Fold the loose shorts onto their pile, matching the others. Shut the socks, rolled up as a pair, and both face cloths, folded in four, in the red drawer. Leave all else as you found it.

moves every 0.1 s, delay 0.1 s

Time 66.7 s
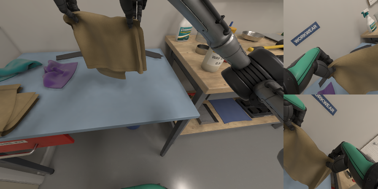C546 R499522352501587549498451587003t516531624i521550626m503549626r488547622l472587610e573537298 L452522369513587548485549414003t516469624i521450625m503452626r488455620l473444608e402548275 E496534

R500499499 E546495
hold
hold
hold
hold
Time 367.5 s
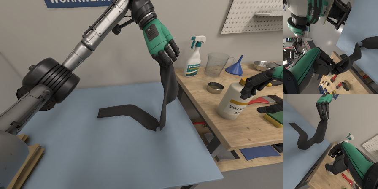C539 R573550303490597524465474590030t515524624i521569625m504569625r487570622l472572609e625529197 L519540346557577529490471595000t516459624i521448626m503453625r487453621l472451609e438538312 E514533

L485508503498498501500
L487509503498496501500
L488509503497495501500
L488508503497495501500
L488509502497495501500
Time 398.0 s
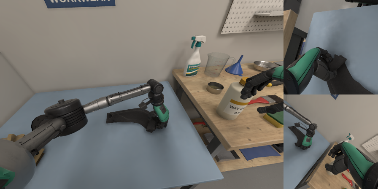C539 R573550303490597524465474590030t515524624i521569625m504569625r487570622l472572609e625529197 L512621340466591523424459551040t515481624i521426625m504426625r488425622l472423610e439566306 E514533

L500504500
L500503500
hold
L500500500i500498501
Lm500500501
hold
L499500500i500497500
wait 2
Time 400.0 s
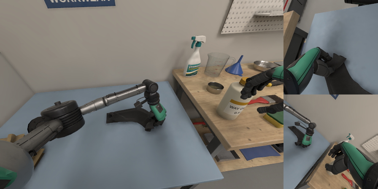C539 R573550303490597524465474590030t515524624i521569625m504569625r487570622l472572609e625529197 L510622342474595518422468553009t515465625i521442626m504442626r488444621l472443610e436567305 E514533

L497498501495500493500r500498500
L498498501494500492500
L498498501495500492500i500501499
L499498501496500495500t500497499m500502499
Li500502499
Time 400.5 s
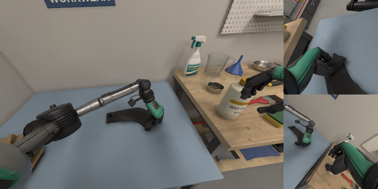C539 R573550303490597524465474590030t515524624i521569625m504569625r487570622l472572609e625529197 L509621342485598510419482555009t515465625i521442626m504442626r488442621l472440609e433568303 E514533

Lt501497499
hold
Lt501497499
L500499500499499498500t500494500i500506500m500506500r500504500l500504500
L500498500497498494500
L500497499495498491500i500507500r500505500l500504500
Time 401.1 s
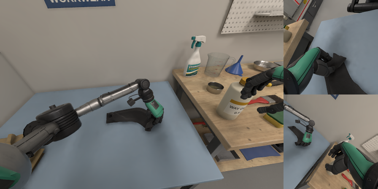C539 R573550303490597524465474590030t515524624i521569625m504569625r487570622l472572609e625529197 L510621342489599508418486555007t515465626i522443627m504444627r488445622l472443609e433569303 E514533

L501496499494499490500t500498499i500509499m500508499r500505500l500504500
L502496498493500490500i499509498r500505500l500504500
L503496498493500490500m500509498r500505500l500504500
L503496498493500490500t501487497m501503497r500504500l500505500
L503496498493500490500t502481495i499507497m501502497
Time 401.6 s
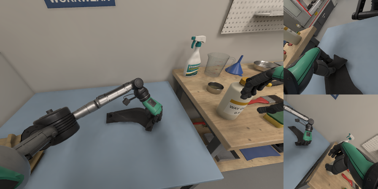C539 R573550303490597524465474590030t515524624i521569625m504569625r487570622l472572609e625529197 L511619341506600497416507555006t514469626i521448626m503449627r488452622l472449609e431572301 E514533

L502495498493500490500t502478494i499509497m501503497
L501496499493500491500
L500497500494500491500
L499498501494500490500
L498498500493500490500
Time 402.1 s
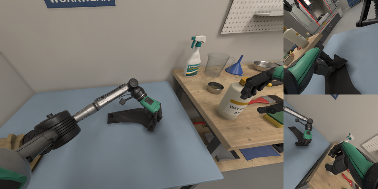C539 R573550303490597524465474590030t515524624i521569625m504569625r487570622l472572609e625529197 L512617340522596486419526553004t515466626i521447626m504446626r487452622l472451609e431575300 E514533

L498498501493500490500
L498498501493500490500
L498499501493500490500
L498499501494500490500
L498500502494500490500
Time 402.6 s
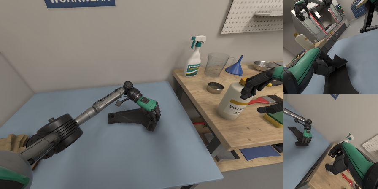C539 R573550303490597524465474590030t515524624i521569625m504569625r487570622l472572609e625529197 L512616340539589475426546549004t515465626i521447626m504446627r487452622l472451609e433577298 E514533

L497500502493500490500
L497500502493500490500
L497501501493500491500
L497503501494500491500
L496504502494499490500
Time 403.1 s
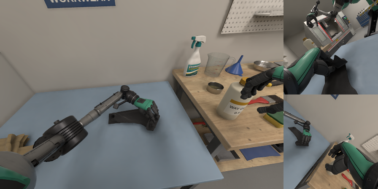C539 R573550303490597524465474590030t515524624i521569625m504569625r487570622l472572609e625529197 L511616341553578466435563542004t515465626i521447627m504446627r487452622l472451609e438579298 E514533

L496505503494499490500
L495506503493499490500
L496507504493499490500
L497507502495500492500
L499503501
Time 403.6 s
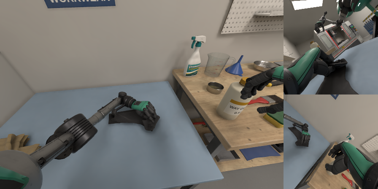C539 R573550303490597524465474590030t515524624i521569625m504569625r487570622l472572609e625529197 L509619342566563459447578534004t515465626i521447627m504446627r487452622l472451609e448577300 E514533

hold
L499500500500500501500
hold
Li499510496
Lt501488496i499505498m500502498r500496500l499496501
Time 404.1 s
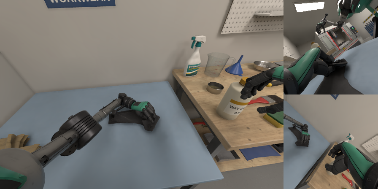C539 R573550303490597524465474590030t515524624i521569625m504569625r487570622l472572609e625529197 L509619342566563459447578534004t515465626i521447626m504446627r487452622l472451609e449576300 E514533

Lt501498498i500496499m500495499r500493499l499490501
Lt500504499i500489500m500490499r499481502l500484501
Lt501506499i500488499m501490499r500486500l500488500
Lt500507499i500489498m501493499l500494499
Lt500503500i500496499m500498500l501496499
Li500500499
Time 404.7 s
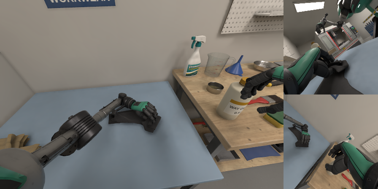C539 R573550303490597524465474590030t515524624i521569625m504569625r487570622l472572609e625529197 L509619342566563459447578534022t515471624i521434625m504435625r487435622l472436609e449576300 E514533

Li500502500
Li500501501l500499500
Li500501501
hold
hold
L496499503502499504500t500501500i500499500m500499500r500499500l500498500
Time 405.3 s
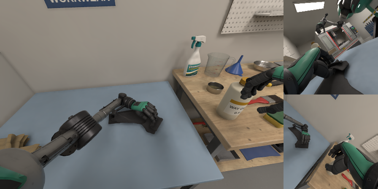C539 R573550303490597524465474590030t515524624i521569625m504569625r487570622l472572609e625529197 L509619342566563459447578534021t515471624i521436626m504436625r487435622l473433609e449576300 E514533

L491498506505498508500t500507500i500493500m500493500r500493500l500493500
L486496508507497511500t500512500i500487500m500488500r500489500l500488500
L486492508508496513500i500489500r500489500e464501496
L491490505508496514500e465498496
L497487501508497515500e469495497
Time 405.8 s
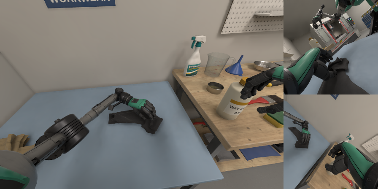C539 R573550303490596524465474590030t515524624i521569625m504569625r487570622l472572609e625529197 L504617346554579470431562539044t515482625i521424626m504424625r487423622l473422609e434577298 E514533

L501486498509498516500
L502484498509498517500
L503485498510498517500
L503487498509498517500
L503489498509499517500
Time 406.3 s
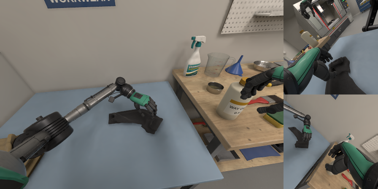C539 R573550303490597524465474590030t515524624i521569625m504569625r487570622l472572609e625529197 L504611346529595485416533543045t515483624i521423626m504424625r487423622l473421609e425573299 E514533

L504492498509499517500
L505494497509499517500
L506494496509499517500
L508495495509499517500
L509496495509499517500
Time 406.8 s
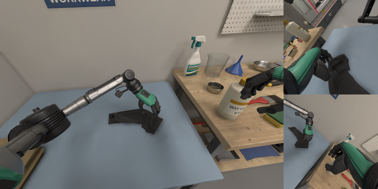C539 R573550303490597524465474590030t515524624i521569625m504569625r487570622l472572609e625529197 L505608345500600500410500544045t515483624i521423626m504424625r487423622l473421609e425567302 E514533

L510497494509499518500
L511497494509499518500e516486511
L512498493509499517500e519486511
L511499493508499516500
L507499495505500511500
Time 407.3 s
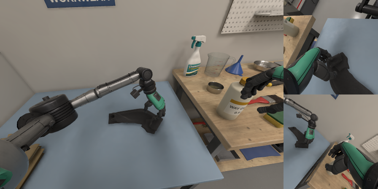C539 R573550303490597524465474590030t515524624i521569625m504569625r487570622l472572609e625529197 L509607342470594514414467540045t515483624i521423626m504424625r487423622l473421609e433561307 E514533

hold
L500500500
hold
hold
L505505498498504495500t500494500i500506500m500505500r500505500l500505500
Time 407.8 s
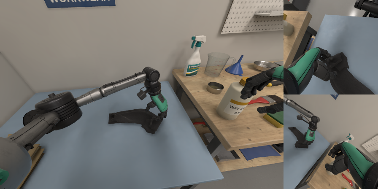C539 R573550303490597524465474590030t515524624i521569625m504569625r487570622l472572609e625529197 L510607342466593516416463539045t515483624i521423626m504424625r487423622l473421609e435560308 E514533

L510510496495508490500
L511514495493510487500t500494500i500506500m500505500r500506500l500505500
L509515496493509487500t500495500i500505500m500506500r500506500l500505500
L504517498493508489500t500499500i500502500m500501500
L501518499494506491500t501494499i500504499m500502499
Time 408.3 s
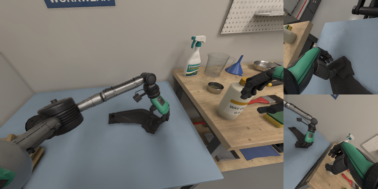C539 R573550303490597524465474590030t515524624i521569625m504569625r487570622l472572609e625529197 L515614340486599510418483554030t515476625i521431626m504431626r487431622l473429609e436566305 E514533

L500519500495503492500t500499500i500502500m500501500
L500519500496501494500t500495499i500504499m500503499
L499513500498500496500t500501500i500499500m500501500
Li500499500
L500500500500500500500
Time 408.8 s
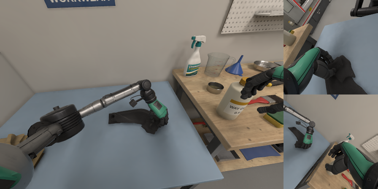C539 R573550303490597524465474590030t515524624i521569625m504569625r487570622l472572609e625529197 L515621340495600504418494557026t515473624i521433625m504433625r487432622l473430609e435570303 E514533

hold
hold
Lt500498500i500501500r500505500l500505500
L500500500t500493499i500504499m500501500l500506500
L500501500t501490498i500505499m500502500
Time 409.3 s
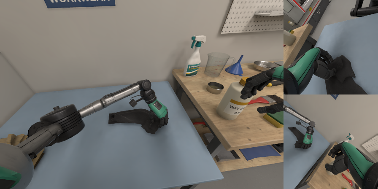C539 R573550303490597524465474590030t515524624i521569625m504569625r487570622l472572609e625529197 L515621340495600504418493557024t515472624i521434625m504432625r487436622l473433609e436570303 E514533

L500503500t500493498r500503500
L500503500t500498500m500502500l500502500
L500503500t500502501r500502500
L500503500t500503501i500499500l500502500
L499504500i500499501r500502500
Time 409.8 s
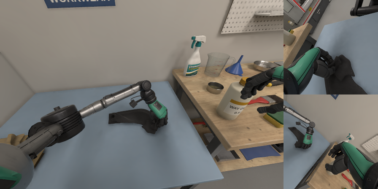C539 R573550303490597524465474590030t515524624i521569625m504569625r487570622l472572609e625529197 L515622340495600504418493557016t516467623i521437624m504435625r487439622l473437609e436570303 E514533

Ll500502500
L499502500t499503501
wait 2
Lt500499500i500502499m500501500r500501500
Lt501492498i500505498m500503499
L499503500t501486496i500509498m500505499
Lt501485495i500508498
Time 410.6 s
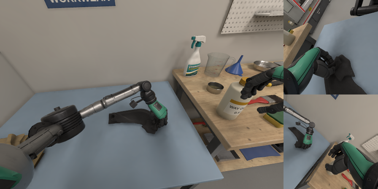C539 R573550303490597524465474590030t515524624i521569625m504569625r487570622l472572609e625529197 L515623340495600505418493557009t516463622i521441624m504438624r487441622l473439609e436570303 E514533

Lt501488496i499506498m500504499r500501500l499501500
L500502500t501490497i499506498m500504499r500502500l499502500
L500503500
Li500507498l500502500
Lt502490496i500508498m501504499r500502500l500502500
L499503500
Lt502489496
Li500509497m500504499l500501500
Lr500501500
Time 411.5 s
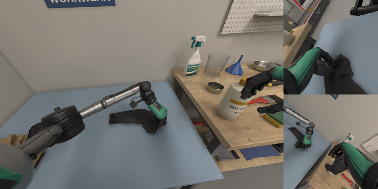C539 R573550303490596524465474590030t515524624i521569625m504569625r487570622l472572609e625529197 L515623340495600505418493557002t516459622i521442625m504441625r487445622l472443609e436571303 E514533

Lt501488496l500501500
Li499509497m500505498
Lr500501500l500501500
Ll500501500
Lt501487495i499510497r500502500
L499503500l500501500
hold
Lm500505498
hold
Li499510496
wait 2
L500499499499500499500
L501495499497500498500
L501492499496500496500
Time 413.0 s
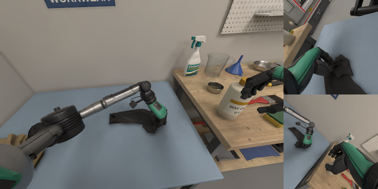C539 R573550303490597524465474590030t515524624i521569625m504569625r487570622l472572609e625529197 L516622340496600503418495557002t515459622i520442625m503442624r487447622l472445609e436571303 E514533

L501491500495501494500
L499491501495500492500
L499491501494500491500
L498491501493500491500
L498492501493500491500
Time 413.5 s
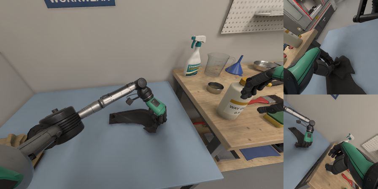C539 R573550303490596524465474590030t515524624i521569625m504569625r487570622l472572609e625529197 L516617339509599494419511557002t515459622i520442625m503442624r487447622l472445609e435572302 E514533

L498493501493500491500
L499494501494500492500
L500496500496500495500
L500498500
hold
